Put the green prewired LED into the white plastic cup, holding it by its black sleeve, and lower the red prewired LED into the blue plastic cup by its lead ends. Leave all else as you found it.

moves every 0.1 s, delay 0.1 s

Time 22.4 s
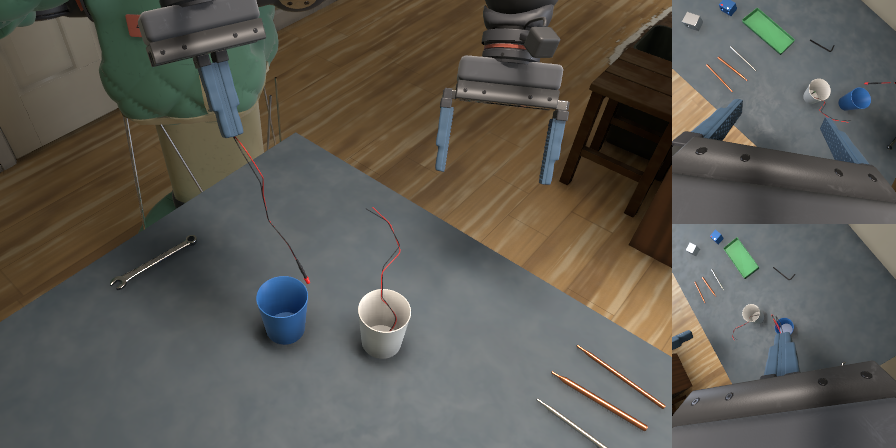C546 R474595372524584452410500455000e342587391 L547617382489579440402500518109e609582528

R498496497499500500500
hold
R499499501
hold
hold
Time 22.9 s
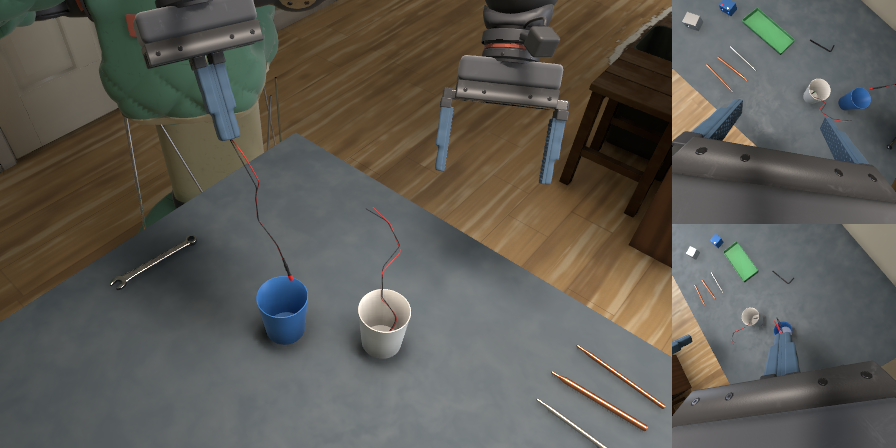C546 R474595371524584451410500455000e341587391 L547617382489579440402500518109e609582528

hold
hold
hold
hold
hold
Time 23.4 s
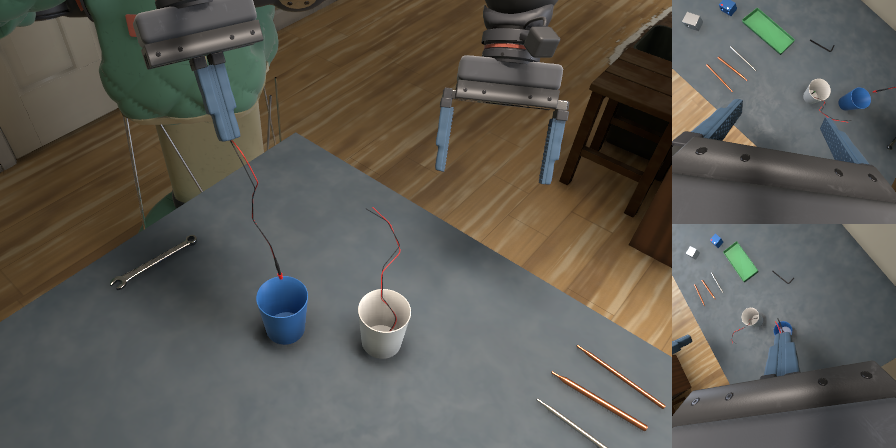C546 R474595371524584451410500455000e341587391 L547617382489579440402500518109e609582528

hold
hold
hold
hold
hold
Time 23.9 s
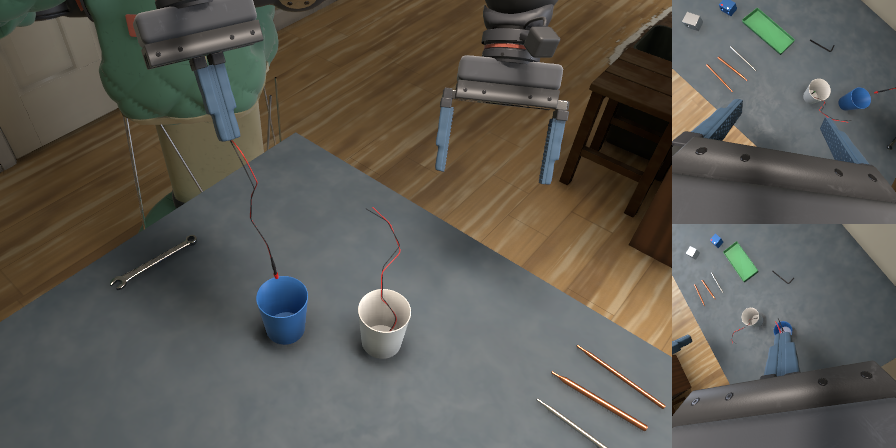C546 R474595371524584451410500455000e341587391 L547617382489579440402500518109e609582528

hold
hold
hold
R500504501
R501511501
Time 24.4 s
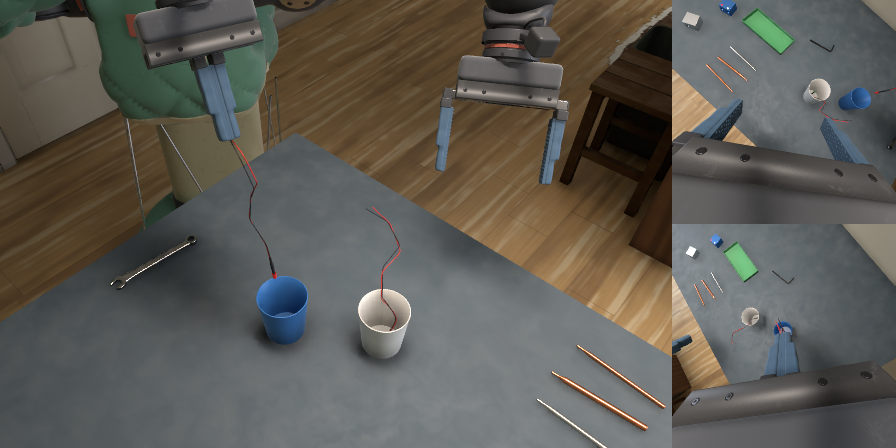C546 R475596371524584451410500455000e341587391 L547617382489579440402500518109e609582528

R501518501
R501521501
R501523501
R501524501
R500525500
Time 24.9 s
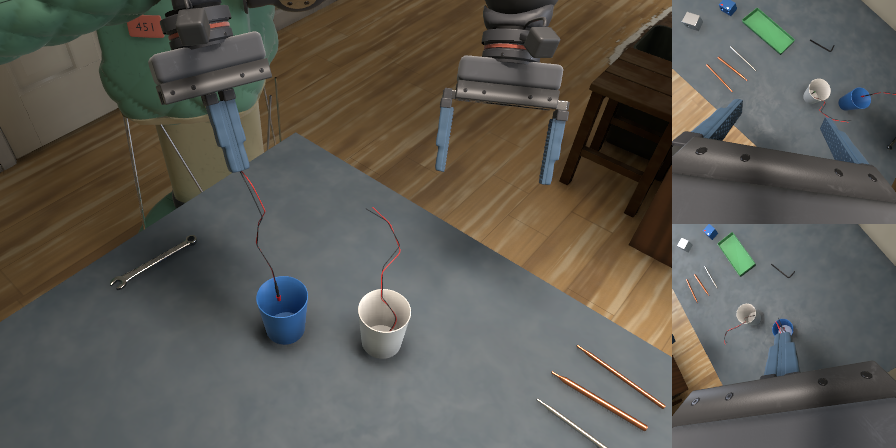C546 R476608371524584451410500455000e341594389 L547617382489579440402500518109e609582528

R500525499
R500524499
R500525500
R500520500
R499513500
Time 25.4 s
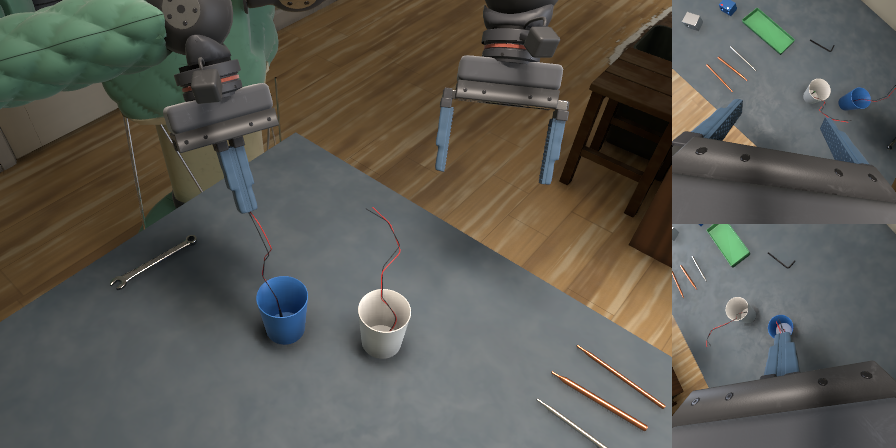C546 R476621371524584451410500455000e340601388 L547617382489579440402500518109e609582528

R499507501
hold
hold
hold
hold
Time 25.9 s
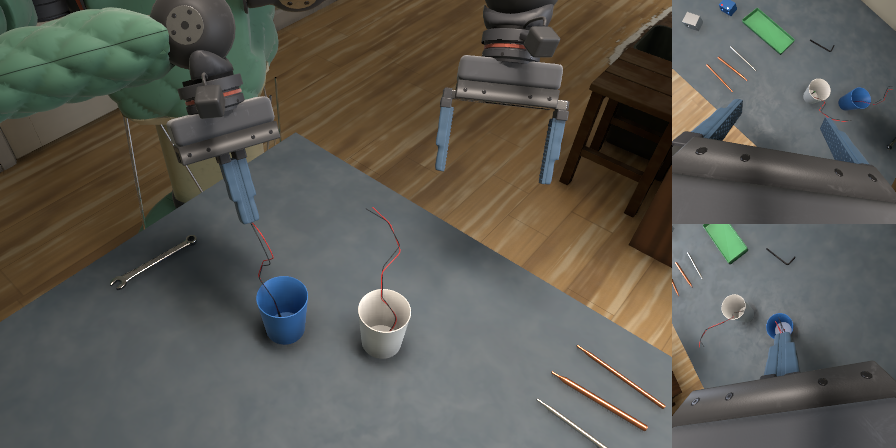C546 R476624371524584451410500455000e340603388 L547617382489579440402500518109e609582528

hold
hold
R499498501500500500530
hold
hold
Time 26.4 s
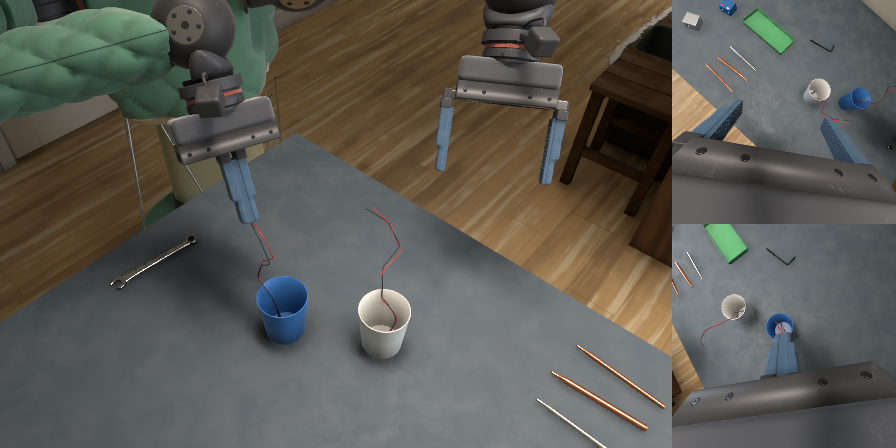C546 R477624371524584451410500455014e340603388 L547617382489579440402500518109e609582528

hold
R499496501500500499510
R499484501e503491501
R498470501500500500516e505483502
R498457503
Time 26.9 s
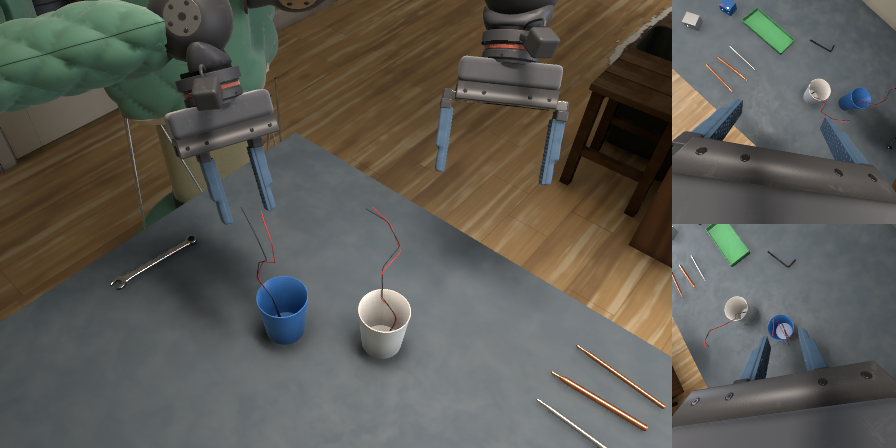C546 R476620370524584451410500455050e340601388 L547617382489579440402500518109e609582528

R497452505500500500533
R492452509
R488454513500501500533
R487463515
R489473514
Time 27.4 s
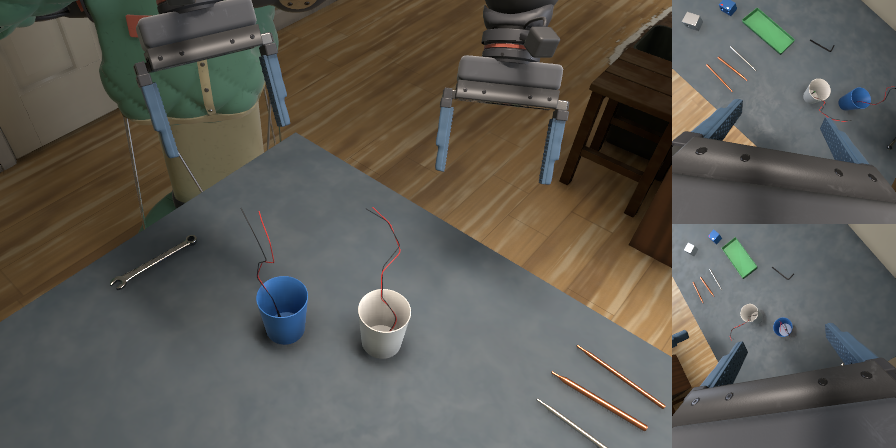C546 R472594376524584451410500456110e340586391 L547617382489579440402500518109e609582528

R494485508
hold
hold
hold
hold
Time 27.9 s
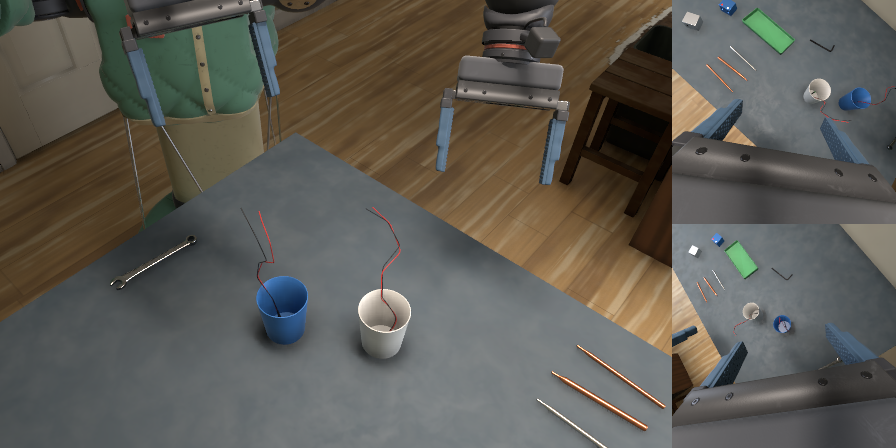C546 R471590377524584451410500456110e339584392 L547617382489579440402500518109e609582528

hold
hold
hold
hold
hold
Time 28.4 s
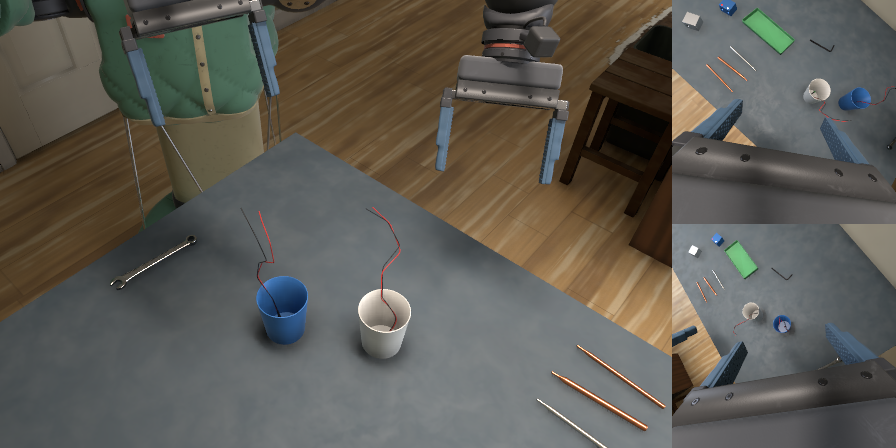C546 R471590377524584451410500456110e339584392 L547617382489579440402500518109e609583528

hold
hold
hold
hold
hold
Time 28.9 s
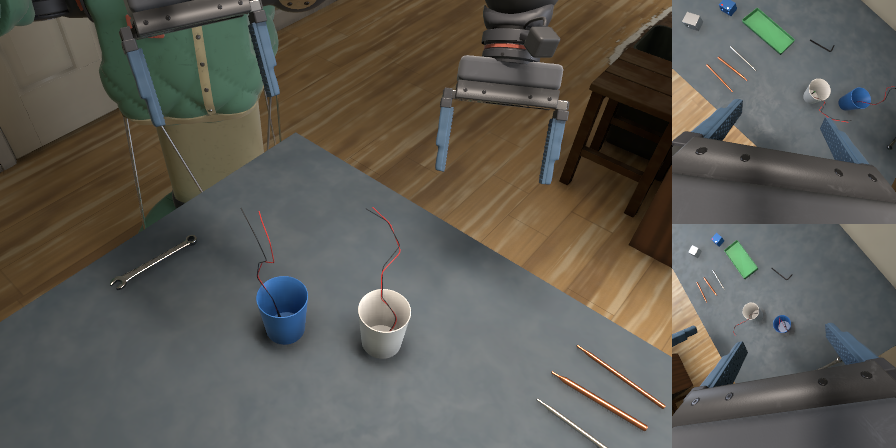C546 R471590377524584451410500456110e339584392 L547617382489579440402500518109e609583528

done
